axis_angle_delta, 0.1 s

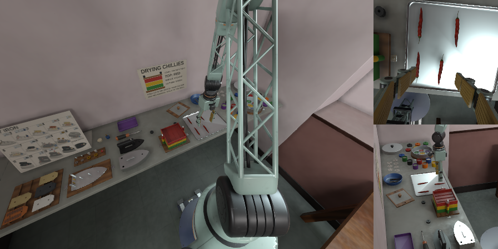R 579 -273 103, 0 2 -100, -5 -100 -2, 103. Base. Head -28 49. Camera 48 173 839, 58 -31 -75, -47 -88 0

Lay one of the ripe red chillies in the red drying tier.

position: -0.3 -1.3 -3.6; rotation: -1.00 0.02 0.00 1.1; gripper: 6.3
head: 0.1 -0.1
